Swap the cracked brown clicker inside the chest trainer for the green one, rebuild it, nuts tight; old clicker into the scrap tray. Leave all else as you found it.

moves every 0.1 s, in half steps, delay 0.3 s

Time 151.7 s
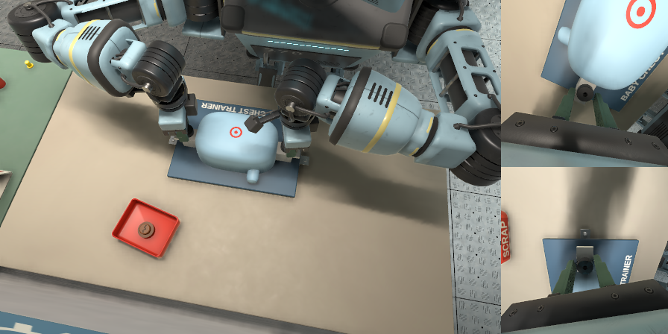C568 R456672343500600500472500596034e389631379 L516672333500600500472500596034e589620308

hold
hold
R498500502500522500484 L500500500500522500484
R498500502500548500500e497492506 L502500498500548500500
R498500504500576500500 L502500496500576500500
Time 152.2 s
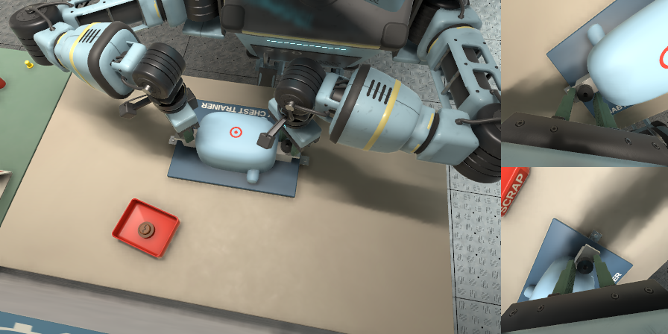C568 R456672343500600500444500583034e389632378 L516672333500600500444500583034e588619308

R499500506500600500500 L502500496500600498500e500510498
R499500506500608500500 L501500494500608498500
R501500506500612500500 L499500494500612498500
R503500506500612500500e498490502 L497500494500612498500
R503500506500610500500 L497500494500610498500e496512498
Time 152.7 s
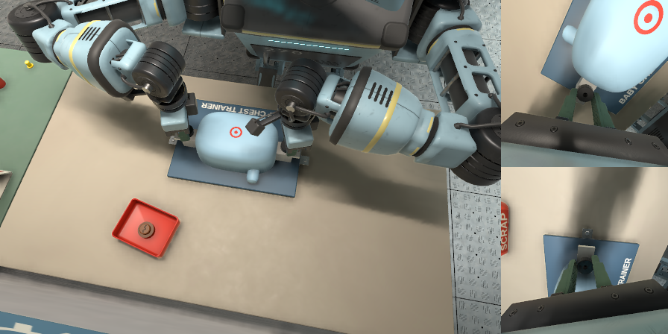C568 R456672343500600500495500600028e389630379 L516672333500600500495500600027e589621307

R502500504498578500500 L498500496500578498500
R500500502498534500500 L500500498500534498500
hold
hold
R498500500500476500510 L502500500500476498510
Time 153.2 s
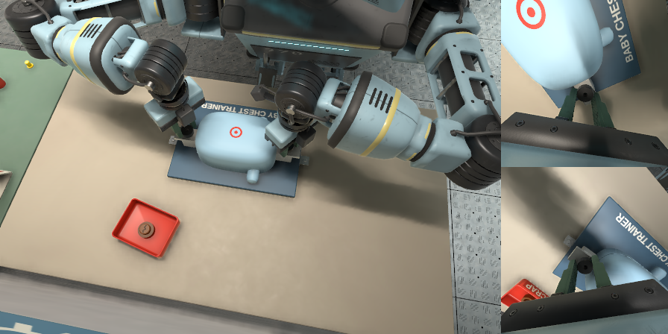C568 R457672345500600500580500559028e389628379 L515672331499600500580501560027e588625307

R498500498500450500506 L502500502500450498507
R498500496498424500500 L502500502500422498500
R497500494498402500500 L502500504500402500500e502484502
R497500494500390500500 L503500506500392500500
R497500494500388502500e500502498 L503500506500390500500
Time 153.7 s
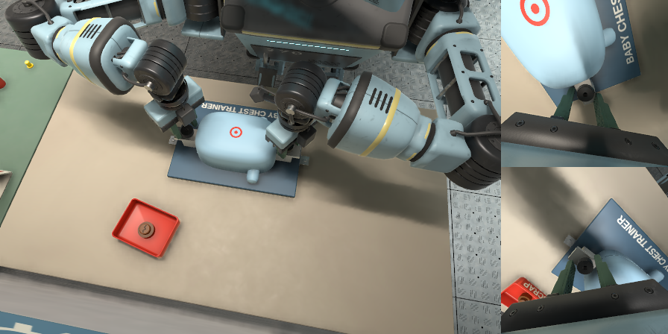C568 R457672345500600501564500577034e389630379 L516672331500600500564500577034e588625307

R499500494500388502500 L499500506500388500500e498476504
R504498496500390500500 L499500506500388500500
R502500498500422500500 L498500504498422500500
R500500498500468500500 L500500502500468500500
hold
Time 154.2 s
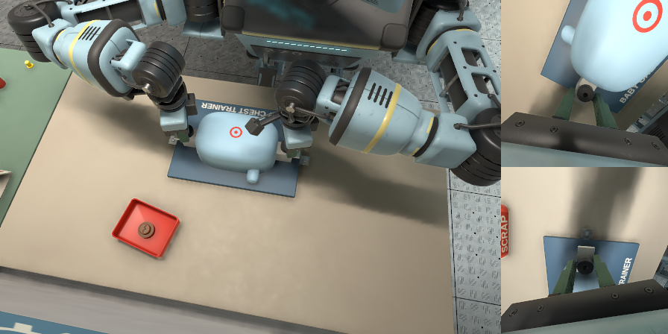C568 R456672343500600500466500594034e389631378 L516672333500600500466500594034e588619308

hold
R500500502500522500485 L500500498500522500484
R500500502500548500500 L502500498500548500500
R498500504500576500500 L502500496500576500500
R499500506500600500500e499490506 L501500494500600500500e500512498
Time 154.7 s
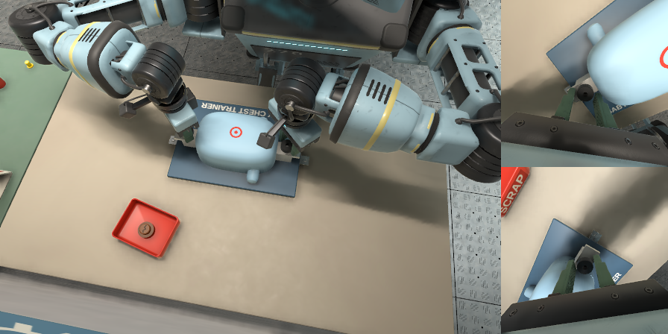C568 R456672343500600500446500584033e389631378 L516672333500600500446500584034e588619308

R501500506500610500500 L499500494500610500500
R501500506500610500500 L499500494500612500500
R503500506500612500500 L497500494500612500500
R503500506500610498500e498490504 L497500494500610498500e498514498
R502500504498578498500 L498500496500578498500
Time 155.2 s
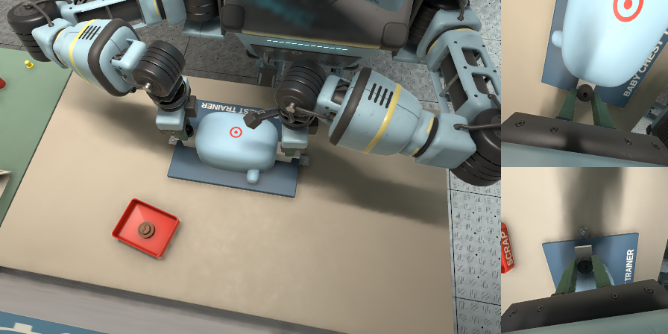C568 R456672344500600500527500596028e389630379 L516672332500600500526500596027e589623307

R500500502498532500500 L500500498500532498500
hold
hold
R498500500500478500510 L502500500500478498510
R498500498500452500507 L502500502500452498507
